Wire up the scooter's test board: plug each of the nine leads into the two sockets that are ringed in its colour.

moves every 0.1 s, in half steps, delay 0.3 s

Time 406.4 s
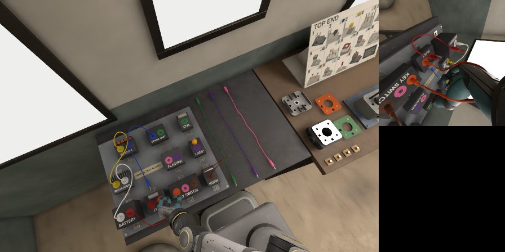C569 R473690256506570571403521487009t514524591i515555591m506536562e551596215

R482522502470492492500
R485516499470492494500t500501501
R493512493471492496500t500500501
R498506488471494496500t500503500i500496499
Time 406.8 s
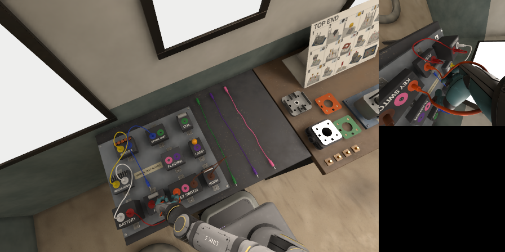C569 R470694256507579561404523481010t514523590i515555591m506536562e547597218

R500504482468492494500t501507497i501492497m500500497
R505504475464490493500t500501500i500500501m499500500
R506504468458488492500t500498501i500503501
R508502466451488491500m500500502
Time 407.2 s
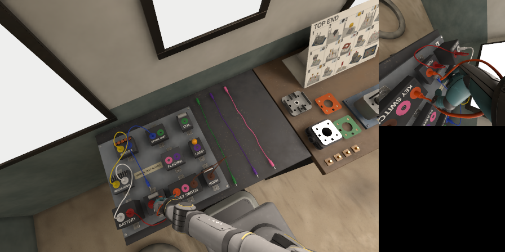C569 R469696254508587548406523474008t514524590i515554591m506536562e545597221

R509502464449488490500e494508540
R513500465449486490500
R520500466449488490500i499500500
R526500466449488490500
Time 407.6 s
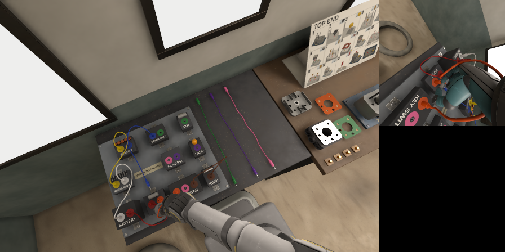C569 R470697249511595527409521464008t514524591i515555592m505536562e544598224

R530500466449488490500
R534500465449488488500
R534500465449488488500
R535500462451488487500
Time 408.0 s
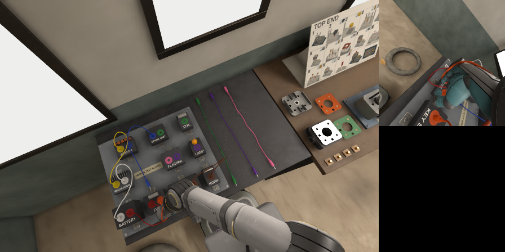C569 R473698242516599501413515453009t514524591i514555592m505536562e543599230

R535500460453486489500i500498499
R532498465462488491500
R524498475472492493500
R517498482483494497500
